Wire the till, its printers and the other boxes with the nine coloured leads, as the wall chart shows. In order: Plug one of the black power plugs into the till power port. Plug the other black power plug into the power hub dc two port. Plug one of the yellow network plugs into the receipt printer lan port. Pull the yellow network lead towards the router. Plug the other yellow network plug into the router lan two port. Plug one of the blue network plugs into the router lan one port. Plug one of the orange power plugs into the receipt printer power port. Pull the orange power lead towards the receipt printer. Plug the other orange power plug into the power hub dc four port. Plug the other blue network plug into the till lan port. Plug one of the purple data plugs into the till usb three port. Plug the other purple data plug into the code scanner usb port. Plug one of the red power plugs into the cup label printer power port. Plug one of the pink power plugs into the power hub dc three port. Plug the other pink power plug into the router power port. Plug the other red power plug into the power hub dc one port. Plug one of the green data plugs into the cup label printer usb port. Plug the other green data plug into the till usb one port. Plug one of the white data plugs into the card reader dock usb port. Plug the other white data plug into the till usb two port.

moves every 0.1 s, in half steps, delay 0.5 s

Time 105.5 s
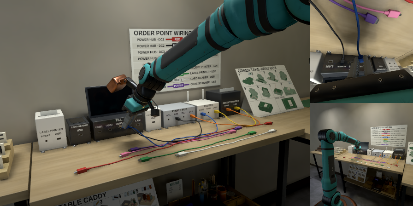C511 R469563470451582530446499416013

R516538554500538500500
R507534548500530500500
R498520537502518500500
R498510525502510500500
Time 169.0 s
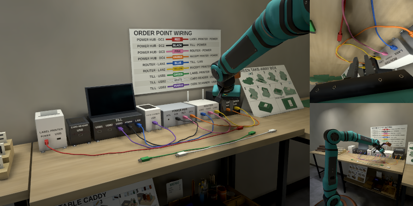C511 R581561513525582552410500544018

R521520456500544498500
R519526457500536500500
R516526461500528500500
R512518473500518500500
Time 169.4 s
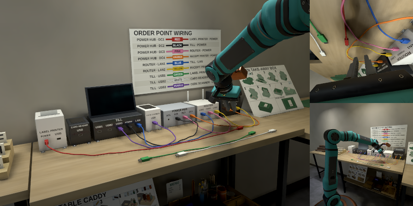C511 R583561508538582543426499567018

R506510482
hold
hold
R500498498
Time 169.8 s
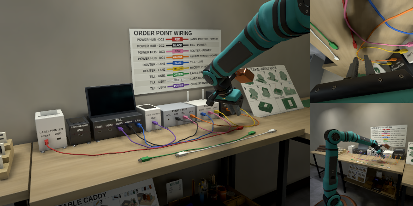C511 R587564501547582533443500582018

hold
R500500500
R502512500
R506528501500502500500
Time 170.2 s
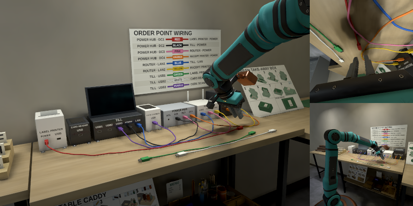C511 R588567499549582530448500585018

R506544501
R507550503
R504548501
R504542499
R501530498
R501520498
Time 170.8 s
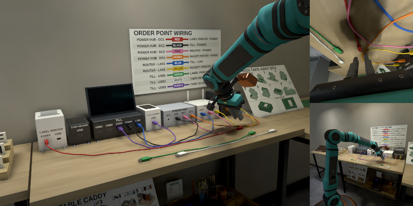C511 R588569499549582530448500586018

R500510498
R500504498
hold
R500498498500500500481
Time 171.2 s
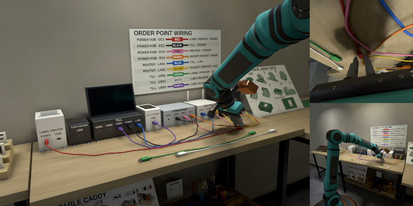C511 R589577500549582530449500586018

hold
hold
hold
hold
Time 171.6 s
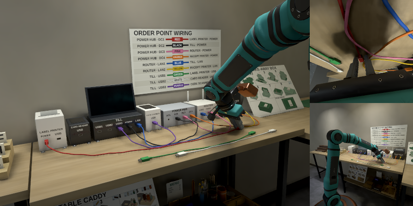C511 R589579499550582530449500586018

hold
R495476495500498500500
R488454491500494500500
R471430482500488500500
R455420473500480500500
R439432465500470500500
R429452461500460500500
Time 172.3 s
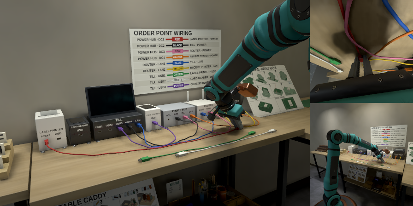C511 R589579499550582529449500586011

R424476456500454502500
R422492456500450502500
R422498463500450502500
R420498473500448502500
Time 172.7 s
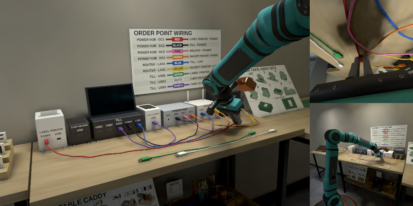C511 R586571498548582532444500583011

R422496489500448500500
R420494502500448500500
R420494510500448500500
R421492514500448502500
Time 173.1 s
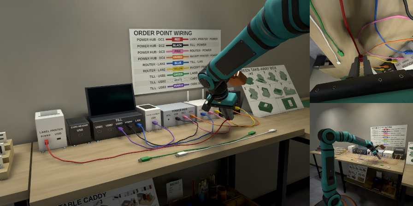C511 R575566491540582542427500568011

R422490516500448502500
R422490516500448502500
R422490516500448502500
R422490518500448502500
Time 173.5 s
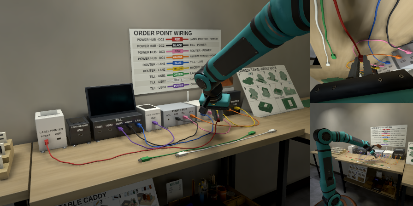C511 R562566489527582551411501545011

R422490518500448502500
R422494518500448502500
R423500524500450502500
R423508530500452502500
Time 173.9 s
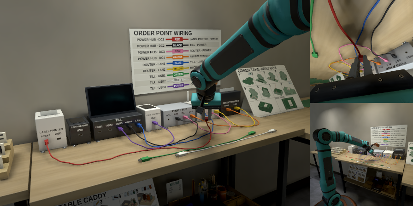C511 R550565491511582556402501518011

R424520542500456502500
R427532550500460502500
R434536554500468502500
R446530551500474500500
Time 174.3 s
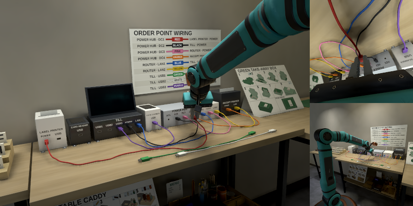C511 R537564494495582557400501490011

R462518540
R477508526
R491502512
R497498505
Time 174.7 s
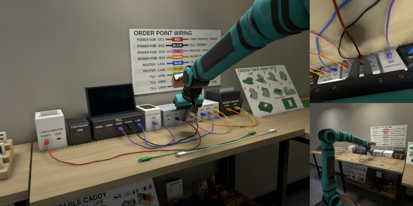C511 R525566500481582554406500466011

hold
hold
R494496510502500501500
R488496519
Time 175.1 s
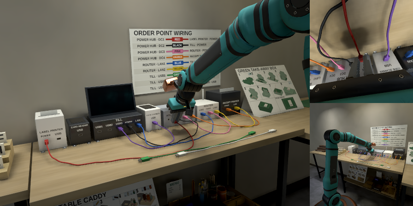C511 R518571507475582551410500456011

R486498528
R486498528
R486500528
R486498528
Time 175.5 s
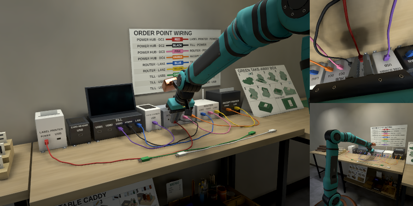C511 R517571508475582551410500455011

R487500524
R488502521
R490502519
hold
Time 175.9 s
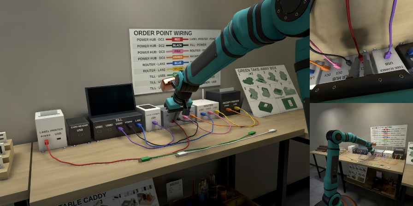C511 R515571512474582552411500455011

hold
R493502514
R491502516
hold
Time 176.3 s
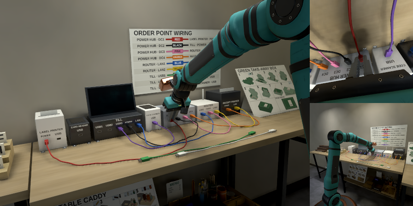C511 R514571514475582551410500455011

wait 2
R494502510
R497500505
R498498500
R501498496
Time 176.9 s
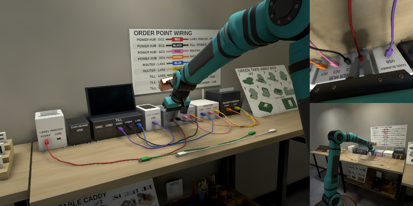C511 R514571514475583550411500455011

hold
hold
hold
R500498498500498502517
hold
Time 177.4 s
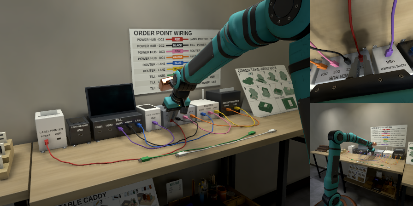C511 R514571514475582551411500455011

hold
R501496498500500500500
R501494496
R506480480500498500500
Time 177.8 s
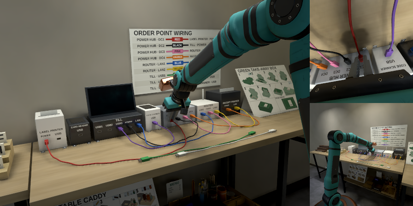C511 R514571514474582552411500455012

R508464463500492500494
R509448434500482500500
R506442412500472500500
R497452398500462500500
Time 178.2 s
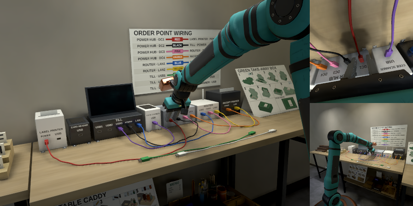C511 R514571514473582551411500455028

R488466396500456500500
R477482399500450498500
R470492404500448500500
R466496405498448500500
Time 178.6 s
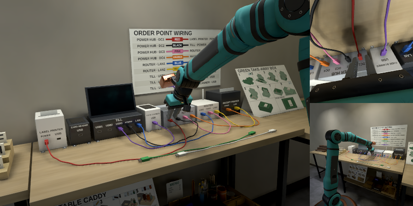C511 R515566508471582550413500450022

R464498408498448500500
R464498408498448500500
R465500410498448500500
R465498410500448500500
